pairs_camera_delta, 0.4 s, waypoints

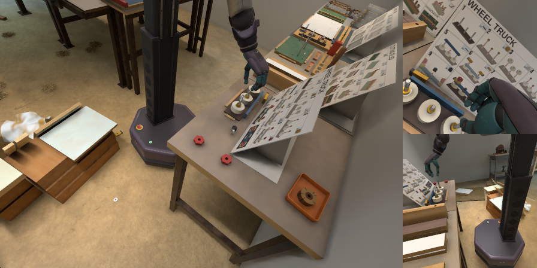R 194 -199 763, -17 60 78, 84 50 -20, 21, tips 15 29 125, 21 65 125, 4 64 125, -12 65 121, -28 67 109. Base. Camera 1412, 17 -60 -78

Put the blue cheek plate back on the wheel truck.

position x=+71 y=-6 z=+62 rotation rx=-0.2 ry=+0.8 rz=+1.1 grip=+1 thumb thumb_x=+0 thumb_y=+0 thumb_z=+0 index index_x=+0 index_y=+0 index_z=+0 middle middle_x=+0 middle_y=+0 middle_z=+0 little little_x=+0 little_y=+0 little_z=+0 | base forward=+0 left=+0 turn_left=+0.0
